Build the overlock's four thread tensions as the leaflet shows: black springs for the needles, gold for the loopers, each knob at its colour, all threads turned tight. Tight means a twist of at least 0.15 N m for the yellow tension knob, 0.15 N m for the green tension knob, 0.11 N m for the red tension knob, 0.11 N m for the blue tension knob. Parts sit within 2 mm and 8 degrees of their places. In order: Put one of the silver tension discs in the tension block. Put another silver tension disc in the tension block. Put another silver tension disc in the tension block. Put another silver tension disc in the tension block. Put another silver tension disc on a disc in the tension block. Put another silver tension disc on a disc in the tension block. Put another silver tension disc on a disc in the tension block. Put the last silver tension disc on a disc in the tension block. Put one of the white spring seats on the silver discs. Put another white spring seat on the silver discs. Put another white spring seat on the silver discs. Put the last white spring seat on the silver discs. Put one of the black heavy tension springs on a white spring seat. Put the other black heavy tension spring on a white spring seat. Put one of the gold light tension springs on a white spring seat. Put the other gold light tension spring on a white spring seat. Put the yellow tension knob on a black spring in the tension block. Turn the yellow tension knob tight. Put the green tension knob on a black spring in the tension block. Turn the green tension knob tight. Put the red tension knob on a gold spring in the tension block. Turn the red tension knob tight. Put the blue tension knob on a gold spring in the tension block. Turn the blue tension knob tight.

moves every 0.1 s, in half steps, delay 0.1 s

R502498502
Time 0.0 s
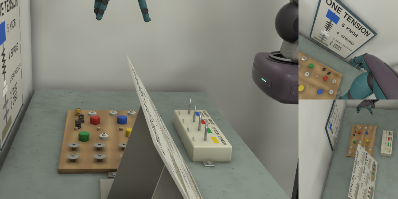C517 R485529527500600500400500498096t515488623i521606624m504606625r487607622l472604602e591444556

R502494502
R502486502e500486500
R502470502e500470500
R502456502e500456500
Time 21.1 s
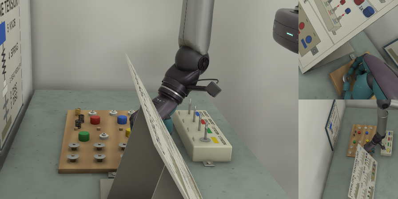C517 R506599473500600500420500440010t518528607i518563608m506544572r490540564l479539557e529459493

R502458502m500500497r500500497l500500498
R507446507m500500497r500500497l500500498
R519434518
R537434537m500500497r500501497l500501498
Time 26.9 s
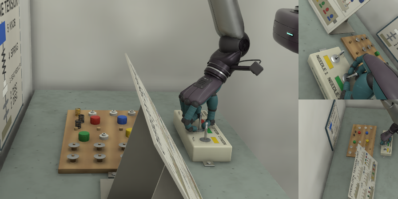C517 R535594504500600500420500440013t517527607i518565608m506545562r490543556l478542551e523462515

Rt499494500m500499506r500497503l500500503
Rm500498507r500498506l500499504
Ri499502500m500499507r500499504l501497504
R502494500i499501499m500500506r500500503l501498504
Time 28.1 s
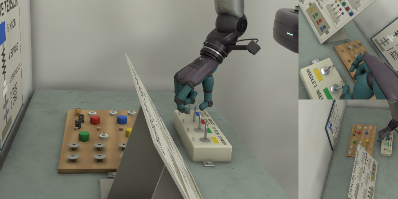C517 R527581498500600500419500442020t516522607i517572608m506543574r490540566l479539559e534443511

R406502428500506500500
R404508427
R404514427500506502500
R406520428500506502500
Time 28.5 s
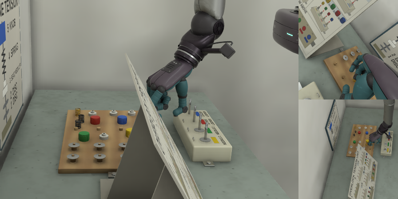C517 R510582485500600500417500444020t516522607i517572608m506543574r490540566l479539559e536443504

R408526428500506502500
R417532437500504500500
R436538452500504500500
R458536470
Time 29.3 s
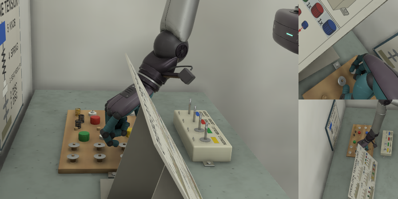C517 R492592471500600500415500448020t516522607i517572608m506543574r490540566l479539559e531454495

hold
R502512500
R502524500
R502534502
R502532502
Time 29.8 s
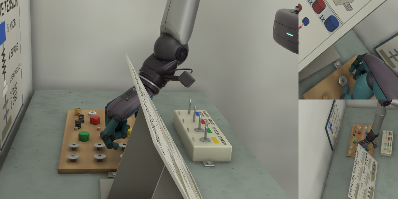C517 R492594471500600500415500448020t516522607i517572608m506543574r490540566l479539559e530457494

R502524502
R502516502
hold
R502502502
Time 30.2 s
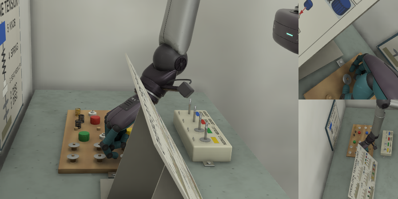C517 R492599471500600500415500447020t516522607i517572608m506543574r490540566l479539559e528460494

hold
hold
Rt501504500i501495500
hold
Rt501504500i501495500
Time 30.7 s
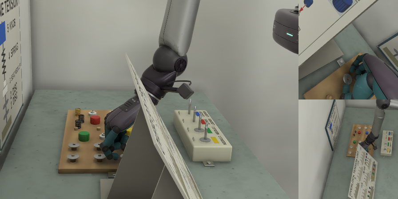C517 R492599471500600500415500448017t517524607i517569608m506543574r490540566l479539559e528461494

Ri500495500
Rt500502500i500495500
Rt500502499i500495500
Rt500503500i501495500
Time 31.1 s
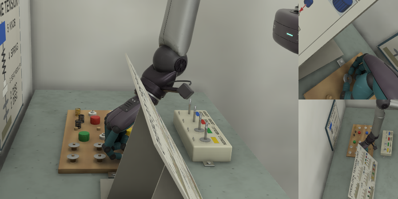C517 R492599471500600500415500448011t517527607i518564608m506543574r490540566l479539559e528461494

Rt500500499i500499499
Rt500503498i500497498m500500498r500500498l500500499
Rm500500497r500500497l501500497
R502494502t500505498i501495498m500500497r500500497
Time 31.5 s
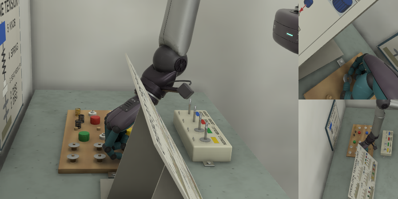C517 R492599471500600500415500448010t518528606i518563608m506543572r490540564l479539558e528461494

R502486502m500500497r500500497l501501497
R502472502m500500497r500500497
R502458500t500503498m500500497r500500497l500500498
R507446509m500500497r500500497l500500498
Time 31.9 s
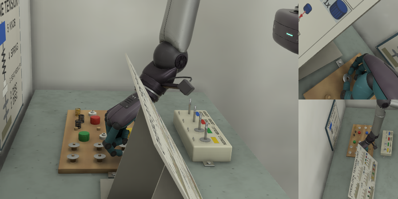C517 R492595471500600500415500448009t518529607i518564608m506543568r490540561l479540555e530457495

R520440522
R537440541m500500497r500501497l500501498
R557448563
R570458578
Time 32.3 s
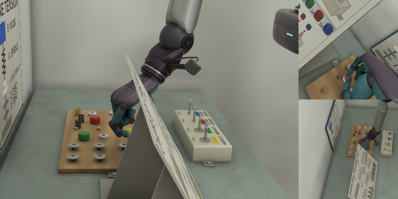C517 R497585477500600500415500448009t518529607i518564608m506543565r490541557l479541552e534447500

R579470587m500501498r500501499l500501499
R581478589e510474549
R582484591e506482549
R583488589m500501500r499501499
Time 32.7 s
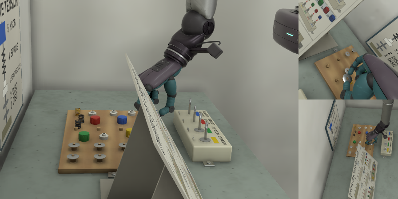C517 R509581491500600500415500448010t518529607i518563608m506544563r490542557l478541551e536442507

R582492591
R580496591
R580500591
R575504583
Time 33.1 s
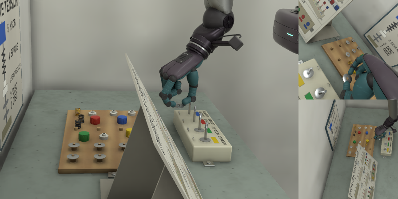C517 R525579509500600500415500448010t518529607i518564608m506545563r490542556l478542551e535441520

R563508566
R542510544
R522510524
R509508509
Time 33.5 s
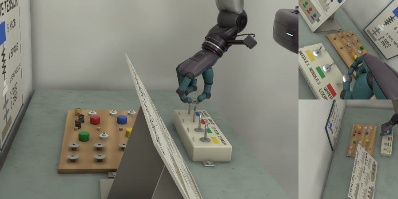C517 R533581519500600500415500448010t518529607i518564608m506545563r490542556l478542551e532445528

hold
hold
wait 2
R502502502
R502504502
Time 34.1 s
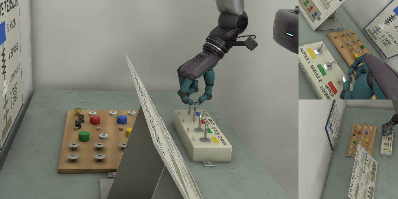C517 R533582519500600500415500448010t518529607i518564608m506545563r490542556l478542551e532446528

R502506502
R502506500
R502506500
R502506500
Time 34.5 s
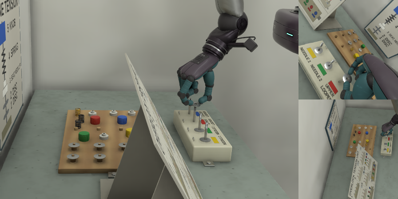C517 R533583519500600500415500448010t518529607i518564608m506545563r490542556l478542551e531447528

R502508502
R502512502
R502514502
R502514500
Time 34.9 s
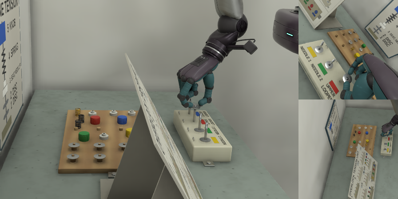C517 R533585519500600500415500447010t518529607i518564608m506545563r490542556l478542551e529450529

R502512500
R500512500
R500508500
R502504498
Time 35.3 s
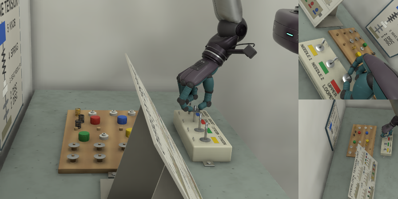C517 R533587519500600500415500448010t518529607i518564608m506545563r490542556l478542551e528453529

R504502500
hold
hold
R502500504
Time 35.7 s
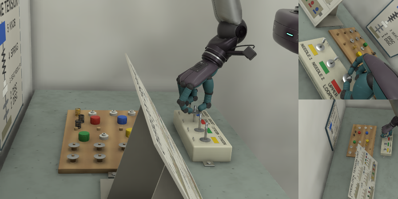C517 R534587519500600500415500447010t518529607i518563608m506545563r490542556l478542551e528453529

R500500502
hold
R500504500
R502508500
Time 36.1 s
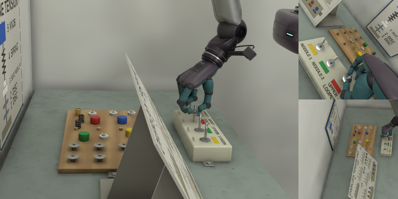C517 R533588519500600500415500448010t518529607i518564608m506545563r490542556l478542551e528454529

R502510500
R502510500
R502510500
R502512500
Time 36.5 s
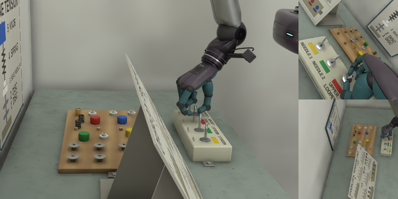C517 R533589519500600500415500448010t518529607i518564608m506545563r490542556l478542551e526456529

R502512500
R502512500
R502512500
R502512500
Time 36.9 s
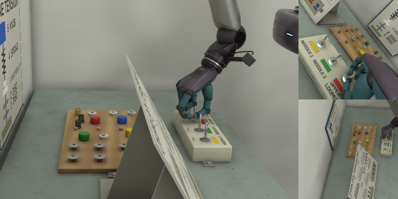C517 R533592519500600500415500448010t518529607i518564608m506545563r490542556l478542551e525459529

R502512500
R502510500t499502499i501493497
hold
R502504502
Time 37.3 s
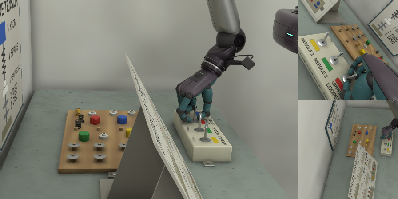C517 R533594519500600500415500447010t518529607i518563608m506545563r490542556l478542551e524461529

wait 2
Ri501496498
Rt500501500i500499500
Rt500498500i500502500
Rt499496500i499504500
Rt499492500i499509500m500499502r500499501l500499501
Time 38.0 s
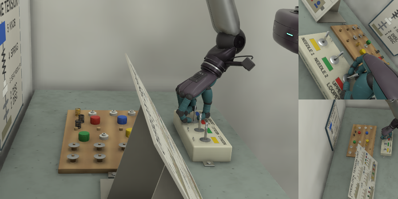C517 R533594519500600500415500447012t518528607i518564608m506545563r490542556l478542551e524461529

Rt499492501i499510500m500499505r500497503l500499504
Rt499494500i499508500m500498507r500499506l500499503
Rt499497499i499505500m500499507r500499505l501499505
R502494500t500500499i500502500m500500506r500500507l501499505
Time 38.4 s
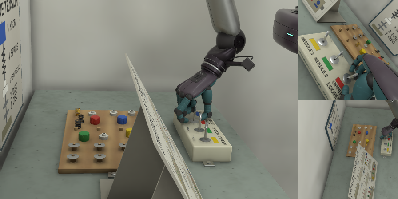C517 R533594519500600500415500448024t516519607i517574607m506543569r490540561l478540555e524461530

R502480500t500503499i500498500r500500504l501499504
R502460500t501506499i501494499m500500499r500501500l501500500
R502438500m500500497r500500497l501500497
R495430494t500498500i500500501m500500501r500500501l500500501
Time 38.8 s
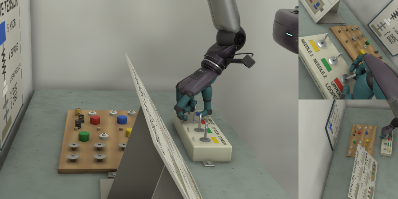C517 R533591519500600500415500448021t517522606i517572607m506544573r490540565l479539559e525458529

R474442480t500499500i500499500m500500502r500500501l500500501
R449464461t500498501i500502501m500500503r500500502l500500502
R425484443i500501500r500500501e521464446
R409494434e513480443
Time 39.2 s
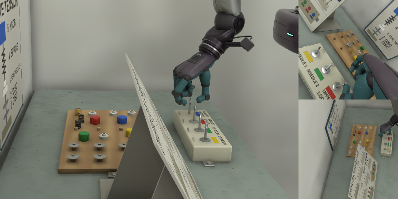C517 R528581515500600500415500447020t517522606i517571607m506543574r490540565l479539559e534443523

R404502427e505492444
R404508427
R404514427
R406518428
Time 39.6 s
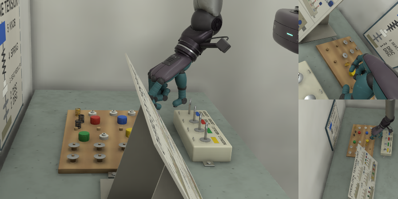C517 R510582501500600500415500447020t517522606i517572607m506543574r490540566l479539559e534443514

R406526430
R415532438
R434538452
R458536470
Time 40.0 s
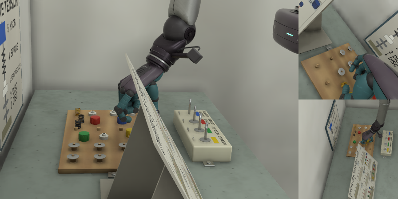C517 R496586490501600500415501447020t517522606i517572607m506543574r490540566l479539559e531448510

R481526486
R494514495
hold
hold
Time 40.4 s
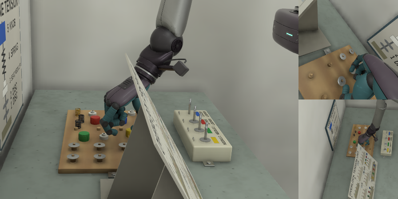C517 R490591486500600500415500447020t517522606i517572607m506543574r490540566l479539559e528453507

hold
R502512502
R502526502
R502534502
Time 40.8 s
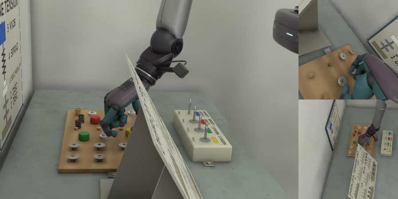C517 R490594486500600500415500448020t517522606i517572607m506543574r490540566l479539559e527455506

R502532502
R502524502
R502516502
hold
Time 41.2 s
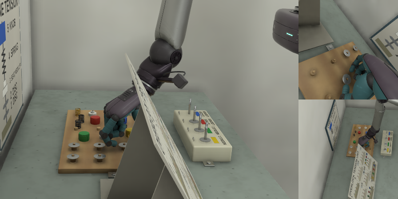C517 R490599486500600500415500447020t517522606i517572607m506543574r490540566l479539559e525460506

R502502502
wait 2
Rt500505500i500495500
hold
Ri500495500
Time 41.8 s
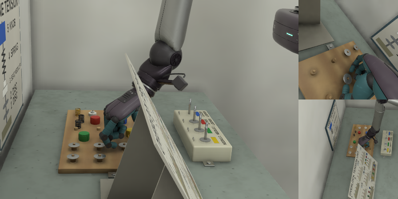C517 R490599486500600500415500448017t517524606i517569607m506543574r490540566l479539559e525461505

Rt500502500i500495500
Ri500495500
Rt501502500i501495500
Rt500503500i500498500
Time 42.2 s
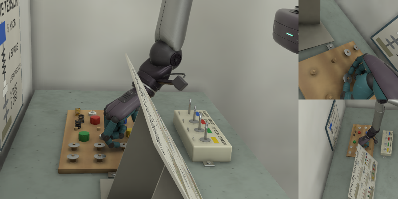C517 R490599486500600500415500448011t517527607i518563608m506543574r490540566l479539559e525461505

Rt500501499i500499499m500500499
Rt500503498i500497498m500500497r500500498l500500498
Rr500500497
R502494502i501495499m500500497r500500497l501500497
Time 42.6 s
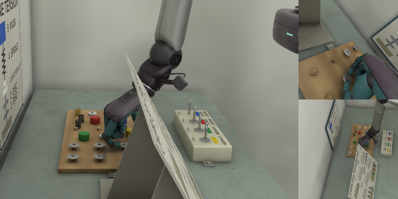C517 R490599486500600500415500448009t517529606i518563608m506543572r490540564l478539558e525461506

R502486502m500500497r500500497
R502472502t500502499m500500497r500500497l501501498
R502458502i501494497m500500497l500500498
R509446509t500503499m500500497r500501497l500500498
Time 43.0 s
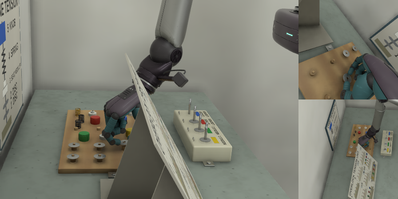C517 R490596486500600500415500448009t518529606i518563609m506543569r490540561l479540555e526459506

R520440520
R539442541m500500497r500501498l500501498
R555448563
R569458580m500501498r500501498l500501498
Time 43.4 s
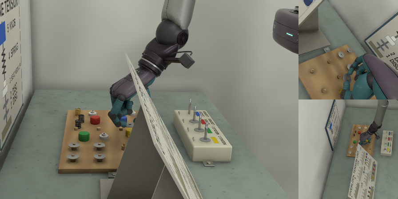C517 R495585492500600500415500448009t518529607i518563609m507544565r490541558l478540553e531447512

R577468587e522464552
R581478589
R583484589t499502498m500501499r500501499l500501499
R582488591
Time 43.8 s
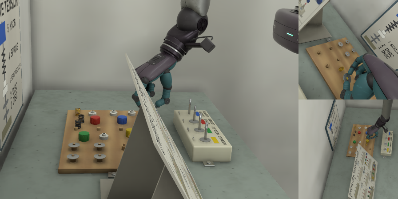C517 R509580508500600500415500448009t518529606i518563609m506545564r490542556l478541551e535441521

R583492589
R583496589
R581500589
R575504581
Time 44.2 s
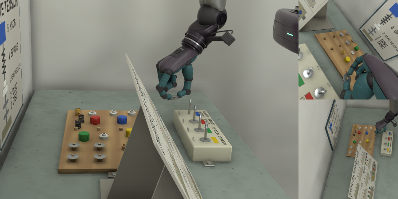C517 R521579522500600500415500448010t518529606i518563609m506545563r490543556l478542551e536441531

R561510565
R542512544
R522512524
hold
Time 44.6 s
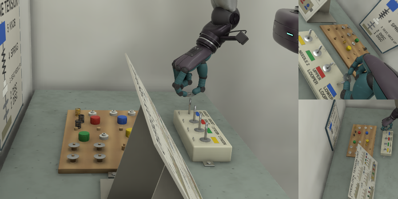C517 R531581533500600500415500448010t518529606i518563609m506545563r490543556l478542551e536444542

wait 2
R502500500
R502502502
R502504502t498502500i501493496
R502504502
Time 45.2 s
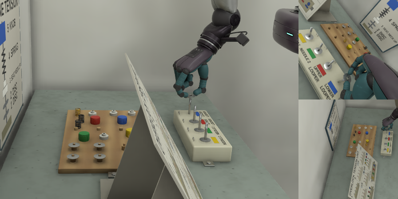C517 R532582534500600500415500448010t518529606i518563609m506545563r490543556l478542551e536445543

R502506500
R502506500
R502506500
R502508500
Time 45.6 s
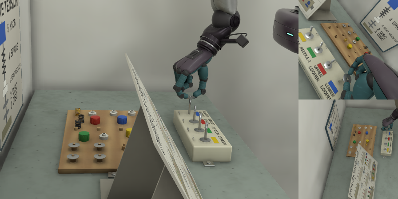C517 R532583534500600500415500447010t517529608i518563608m506545563r490543556l478542551e535446543

R502512500
R502498500
Rt500504497
hold
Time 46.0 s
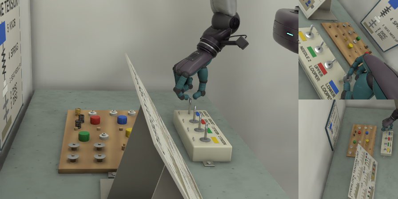C517 R532583534500600500415500447009t516528608i518560606m506545563r490543556l478542551e535446543

hold
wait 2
R502494500
R502488500
Rt501505497i500496500
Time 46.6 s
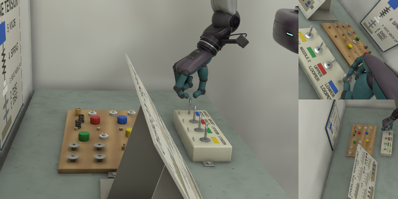C517 R532583534500600500415500448009t516529608i518561606m506545563r490543556l478542551e535445543

R502496500
hold
R502502500
hold
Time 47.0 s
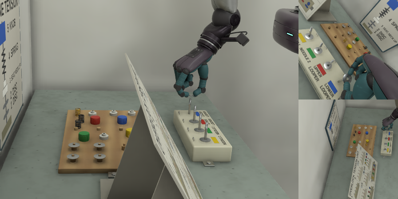C517 R532582534500600500415500448009t516529608i518561607m506545563r490543556l478542551e536445543

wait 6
R502500498
R500500498t501505496i501496499
R500502496
R500504498
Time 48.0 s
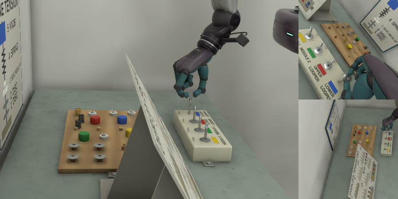C517 R532582534500600500415500447009t517529608i518562608m506545563r490543556l478542551e535445543

R502506500
R502506500
R502508500
R502510500
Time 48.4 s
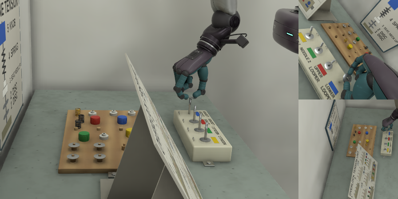C517 R532583534500600500415500448009t517529607i518562608m506545563r490543556l478542551e535447543

R502500500
hold
hold
R502496500
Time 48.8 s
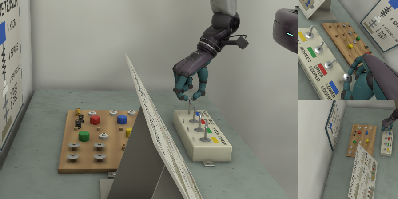C517 R532584534500600500415500448009t517529607i518562608m506545563r490543556l478542551e534447543

hold
hold
hold
R502494500
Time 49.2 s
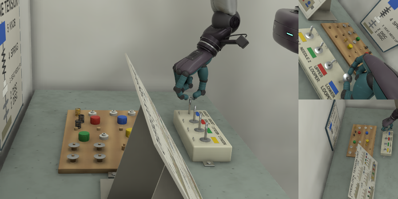C517 R532583534500600500415500447009t517529607i518562608m506545563r490543556l478542551e535447543

R502488500
R502490500
R502498500
hold
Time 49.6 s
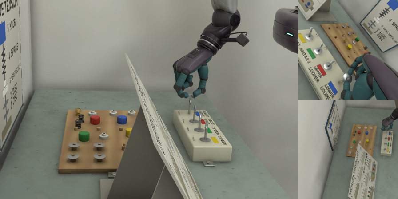C517 R532582534500600500415500448009t517529607i518562608m506545563r490543556l478542551e536445543

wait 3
R502500502
R500500502
R500502502
R500504502
